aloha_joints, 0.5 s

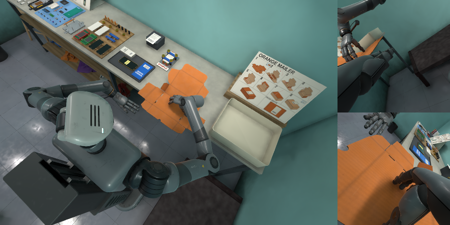R joints 45 45 -51 98 83 -60 -44, 564 -53 817, 11 1 -99, 0 100 0, 96, tips 17 -13 122, 29 106 123, 6 107 124, -18 107 121. L joints -16 68 -14 116 114 -51 -82, 356 245 732, 6 -30 -95, -18 93 -31, 28, tips 59 -103 74, 33 -143 96, 6 -153 101, -22 -141 101. Torso joints 615. Base. Camera 55 -236 1775, 41 19 -89, 59 -80 10
[-0.285, 1.185, -0.248, 2.033, 1.992, -0.886, -1.435, 0.29, 0.059, -0.103, 0.074, 0.033, -0.143, 0.096, 0.006, -0.153, 0.101, -0.022, -0.141, 0.101, 0.786, 0.780, -0.887, 1.715, 1.443, -1.053, -0.769, 1.00, 0.017, -0.013, 0.122, 0.029, 0.106, 0.123, 0.006, 0.107, 0.124, -0.018, 0.107, 0.121, 0.615, 0.000, 0.000, 0.000]

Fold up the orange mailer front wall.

[-0.081, 1.090, -0.532, 2.133, 1.674, -0.721, -1.118, 0.29, 0.058, -0.103, 0.074, 0.033, -0.143, 0.096, 0.006, -0.153, 0.101, -0.021, -0.144, 0.097, 0.790, 0.776, -0.895, 1.709, 1.436, -1.058, -0.764, 1.00, 0.017, -0.013, 0.122, 0.029, 0.106, 0.123, 0.006, 0.107, 0.125, -0.018, 0.107, 0.121, 0.615, 0.000, 0.000, 0.000]
